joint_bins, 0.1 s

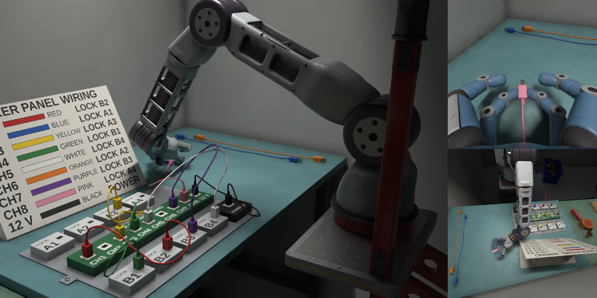R joints 0 58 91 89 -54 55, 972 -206 19, 31 -81 -50, -93 -36 0, 46, tips 18 -31 130, 18 31 129, -18 14 145, -18 -13 145. Torso joints 391. Base. Camera 50 986 533, 50 -81 -31, -85 -53 1

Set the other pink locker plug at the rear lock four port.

127 122 132 130 128 126 93 128 128 128 128 128 128 128 128 128 128 128 128 128 128 128 128
